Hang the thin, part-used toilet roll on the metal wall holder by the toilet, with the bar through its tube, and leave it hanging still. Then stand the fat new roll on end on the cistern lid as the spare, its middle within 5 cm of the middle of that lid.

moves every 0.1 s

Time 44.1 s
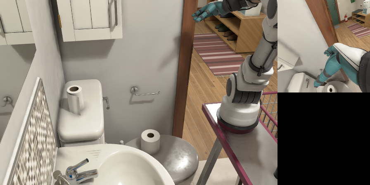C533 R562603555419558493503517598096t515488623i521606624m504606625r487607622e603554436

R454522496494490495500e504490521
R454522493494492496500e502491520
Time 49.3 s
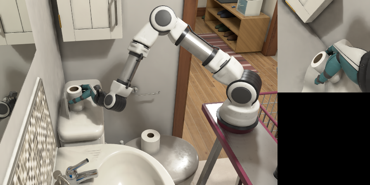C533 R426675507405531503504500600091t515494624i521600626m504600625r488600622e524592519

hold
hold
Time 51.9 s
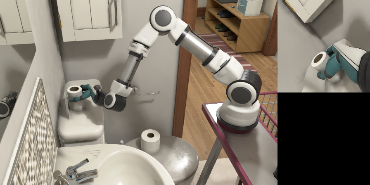C533 R426675507405531503504500600055t515512624i521581625m504583625r488584622e524592519

hold
hold
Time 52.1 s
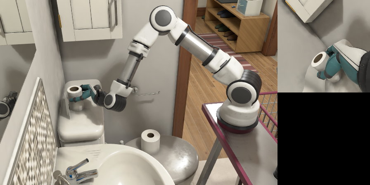C533 R426675507405531503504500600055t515512624i521581625m504583625r488583622e524592519

R504492501500500499500
R508483504
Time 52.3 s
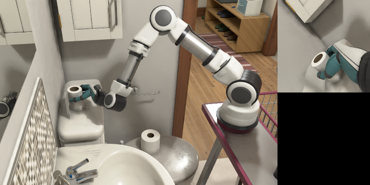C533 R427674507405531503503500600054t515512624i521580625m504583625r488583622e525591519

R519477509501502496500t501514499i500492500m500496500r500498500
R530477515503504490500
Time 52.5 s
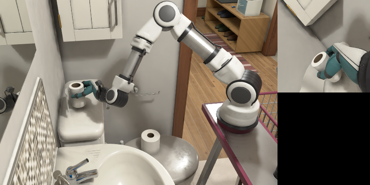C533 R430670509406534504505500600054t515512624i521580625m504583625r488583622e529586519

R538482520504505486500e531467501
R543491523504505483500e531470502
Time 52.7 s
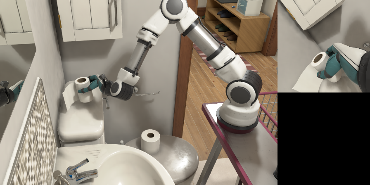C533 R438666514410542509508496600054t516513624i521580626m504582626r488582622e535578519

R546500525504505481500e528475501
R547505525504504481500e525479501
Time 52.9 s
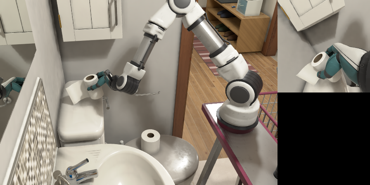C533 R448667520417554513510492599053t516513624i521580626m504582626r488582622e542573520

R546509525504504482500e521484502
R545512525504503483500e519487502
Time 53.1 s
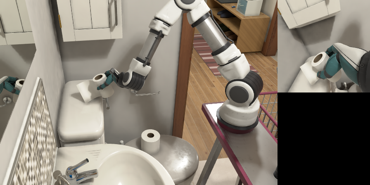C533 R458669525425564517512487599053t516513624i521580626m504582626r488582622e547569520

R544513525503502483500e517489503
R544514525503502483500e516491504
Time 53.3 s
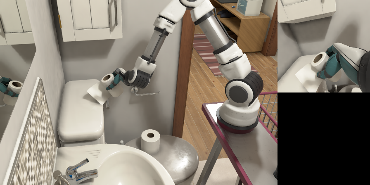C533 R467673531433572520511483598053t516513625i521580626m504582626r488582622e551566521

R544514524503503484500e513493504
R544515524502503484500e512495505
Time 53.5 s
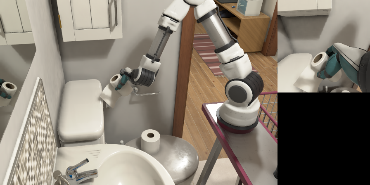C533 R477677537443579523511480597053t516513625i521580626m504582626r488582622e554565521

R543516524502504484500e509497506
R544517525502504484500e507499507
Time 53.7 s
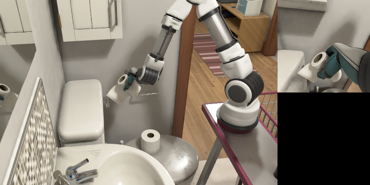C533 R487681542453585525511477597053t516513625i521580626m504582626r488582622e556564523

R543517523501505484500e505501508
R542517522501506484500e502503510
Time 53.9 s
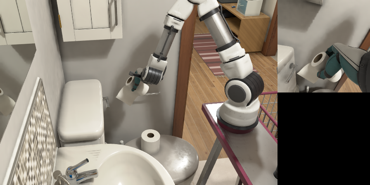C533 R496685547464589527511475596053t516513625i521580626m504582626r488582622e557564524

R543519523501506484500
R543520523500506483500
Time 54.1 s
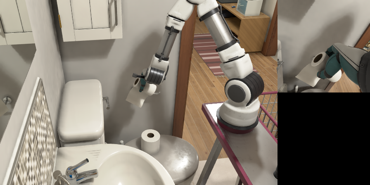C533 R506690553476593529512473596053t516513625i521580626m504582626r488582622e557565527

R541520522500505483500
R542520523500504483500e497513518
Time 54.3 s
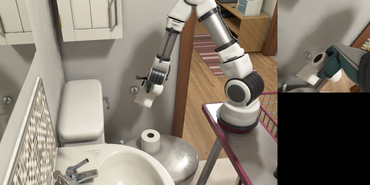C533 R512693556486594529512472595053t516513625i521580626m504582626r488582622e556567529

R542521523500503484500e497515522
R541521522500502485500e496516521
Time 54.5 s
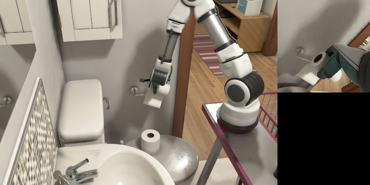C533 R524699563501595530511470595053t516513625i521580626m504582626r488582622e556570534

R540523523501500485500e495519522
R539525526501497485500e494522525
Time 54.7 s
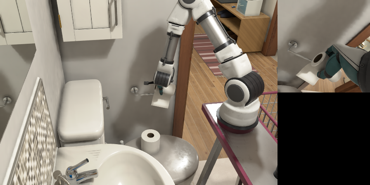C533 R533704568511595530508469595053t516513625i521580626m504582626r488582622e555574538

R535528529501495486500e494527528
R529529531502492488500e494531530
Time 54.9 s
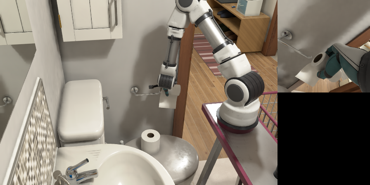C533 R541711575520593531501468595053t516513625i521580626m504582626r488582622e554579544

R519529531502492491500e494532528
R510526528502493494500e495529524
